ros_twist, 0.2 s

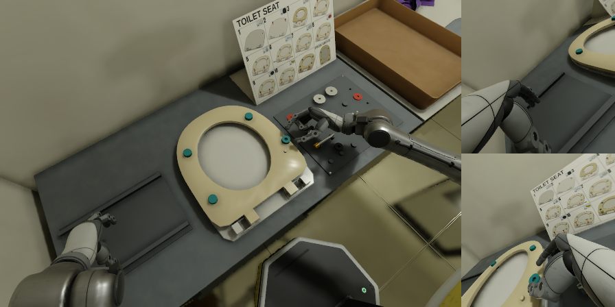R 528 -145 66, 16 89 -42, 98 -18 1, 23, tips 14 23 134, 16 78 135, 6 47 80, -11 43 71. L 535 455 103, 0 -1 -100, -98 18 0, 83, tips 10 -1 134, 25 -101 135, 7 -101 136, -11 -43 71. Base. Camera 295 226 711, 40 -22 -89, -56 -83 -4

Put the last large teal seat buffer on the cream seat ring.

right_twist: {linear: {x: 0.002, y: 0.012, z: -0.012}, angular: {x: 0.00, y: 0.00, z: 0.00}}
right_gripper: {position: 0.023}
right_thumb: {thumb_x: 0.000, thumb_y: 0.000, thumb_z: 0.000}
right_index: {index_x: 0.000, index_y: 0.000, index_z: 0.000}
right_middle: {middle_x: 0.000, middle_y: 0.000, middle_z: 0.000}
right_ring: {ring_x: 0.000, ring_y: 0.000, ring_z: 0.000}
left_twist: {linear: {x: 0.000, y: 0.000, z: 0.000}, angular: {x: 0.00, y: 0.00, z: 0.00}}
left_gripper: {position: 0.084}
left_thumb: {thumb_x: 0.000, thumb_y: 0.000, thumb_z: 0.000}
left_index: {index_x: 0.000, index_y: 0.000, index_z: 0.000}
left_middle: {middle_x: 0.000, middle_y: 0.000, middle_z: 0.000}
left_ring: {ring_x: 0.000, ring_y: 0.000, ring_z: 0.000}
cmd_vel: {linear: {x: 0.000, y: 0.000}, angular: {z: 0.00}}
